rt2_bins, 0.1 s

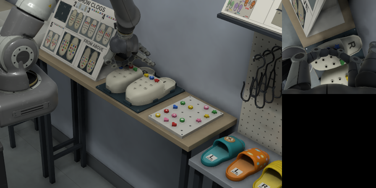R 571 213 76, 14 35 -93, 96 -27 5, 0, tips 0 -12 157, 30 122 159, 0 7 160, -30 124 158. Camera -350 -1234 941, 50 71 -50, 83 -56 4

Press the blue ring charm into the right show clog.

0 128 128 126 128 128 128 255 128 129 127 128 126 129 128 125 127 128 127 129
